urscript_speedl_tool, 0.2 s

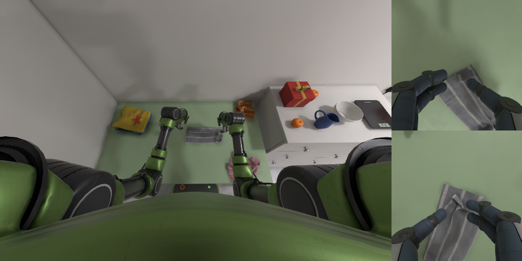R 180 821 419, -1 100 0, 38 0 -93, 31, tips 0 -24 146, 12 23 147, -12 23 147. L -90 806 433, 0 100 0, 64 0 77, 30, tips 0 24 146, 12 -23 146, -12 -23 146. Base. Head 0 64. Camera 1683, 0 90 43, 100 0 0

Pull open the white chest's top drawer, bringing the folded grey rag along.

speedl(in_tool([0.009, 0.007, -0.006, -0.01, 0.02, -0.02]), a=5) # right
rq_move(191) # right
set_thumb([0.000, -0.007, 0.000]) # right
set_index([0.000, 0.006, -0.002]) # right
set_middle([0.000, 0.010, 0.000]) # right
speedl(in_tool([-0.006, 0.004, 0.004, 0.00, 0.00, 0.04]), a=5) # left
rq_move(192) # left
set_thumb([0.000, 0.000, 0.000]) # left
set_index([0.000, -0.007, 0.000]) # left
set_middle([0.000, -0.007, 0.000]) # left
set_base([0.000, 0.000, 0.00])
set_head([0.00, 0.00])
